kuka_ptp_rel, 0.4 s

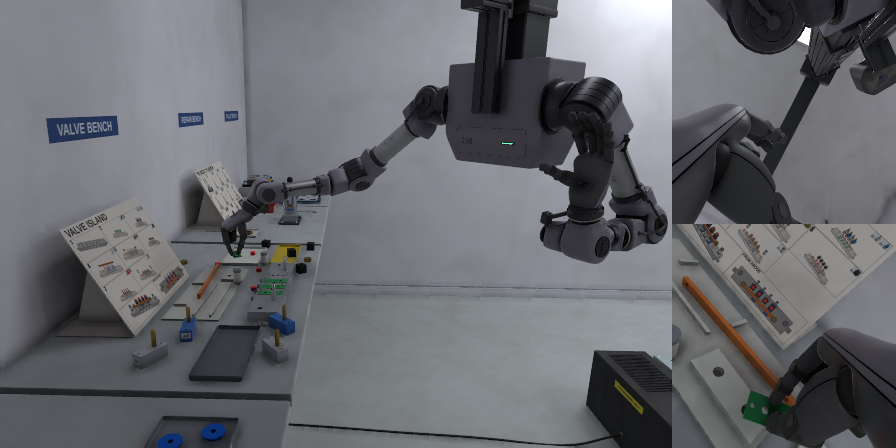R joints 11 47 65 46 -47 0, 485 -664 77, 0 0 -100, 95 -31 0, 2, tips 14 33 125, 21 56 126, 5 44 65, -12 41 58, -27 39 53. L joints -40 11 137 7 69 5, 245 277 483, 76 -17 62, 61 -13 -78, 96, tips 15 12 123, 26 -105 124, 5 -106 125, -16 -106 122, -40 -102 103. Torso joints 578. Base. Camera 1133 746 545, -59 -77 -24, -80 60 1

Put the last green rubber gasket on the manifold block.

R: PTP_REL {A1 -9.42, A2 4.57, A3 12.43, A4 11.22, A5 0.11, A6 -9.28}
R: GRIP(0.0)
R: SET_middle({middle_x 0.0, middle_y 1.0, middle_z -0.6})
L: PTP_REL {A1 0.05, A2 -0.06, A3 -0.02, A4 -0.04, A5 -0.03, A6 0.05}
